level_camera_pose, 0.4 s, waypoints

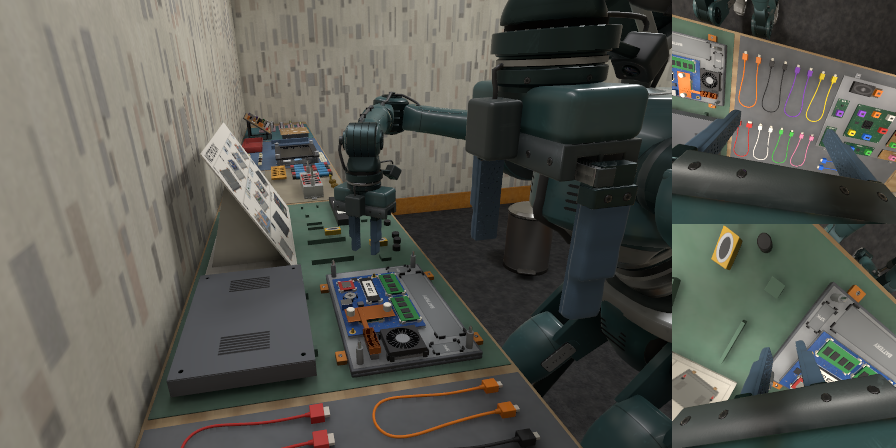R 40 345 741, -1 100 0, 83 0 -55, 32. L 132 141 274, 0 100 0, 15 0 -99, 110. Base. Camera 407, -2 37 93, 100 5 0
R510586435499600500583500445032 L533535319500600500515500401110 B500500500

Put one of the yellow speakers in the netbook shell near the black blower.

R515586450499600500551500414032
